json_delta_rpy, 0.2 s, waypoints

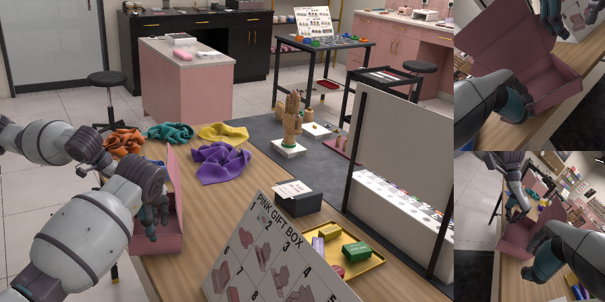R 477 -202 139, 9 0 -100, 51 86 5, 40, tips 22 28 153, 30 88 155, 5 89 155. L 473 17 56, 2 0 -100, -95 31 -2, 0, tips 22 -49 153, 31 -65 155, 6 -67 153. Base. Camera 223 -1066 794, 42 80 -44, 89 -45 3

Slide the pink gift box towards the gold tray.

{"right": {"position": {"x": 0.1, "y": -0.1, "z": -0.3}, "thumb": {"thumb_x": 0.1, "thumb_y": -0.1, "thumb_z": 0.0}, "index": {"index_x": 0.0, "index_y": 0.5, "index_z": 0.0}, "middle": {"middle_x": 0.0, "middle_y": -0.1, "middle_z": 0.0}}, "left": {"position": {"x": 24.6, "y": 12.4, "z": 0.0}, "rotation": {"roll": 0.0, "pitch": 0.4, "yaw": 7.3}, "thumb": {"thumb_x": 4.9, "thumb_y": -35.0, "thumb_z": -16.9}, "index": {"index_x": -3.1, "index_y": 25.0, "index_z": -12.5}, "middle": {"middle_x": 0.6, "middle_y": 10.2, "middle_z": -5.0}}, "base": {"forward": 0.1, "left": -0.1, "turn_left": 0.0}}
